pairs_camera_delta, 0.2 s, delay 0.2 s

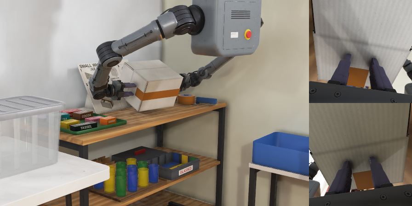R 98 -105 2717, -67 16 -72, -28 85 45, 40. L -119 -72 2522, 79 -6 61, 28 -85 -45, 41. Base. Camera 551, 1 -98 -19

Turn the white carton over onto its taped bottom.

R: position x=-7 y=+15 z=+4 rotation rx=+26.5 ry=-12.1 rz=+16.9 | L: position x=+13 y=+17 z=-5 rotation rx=+19.9 ry=-2.9 rz=+25.4 grip=-1 | base forward=+0 left=+0 turn_left=+0.0
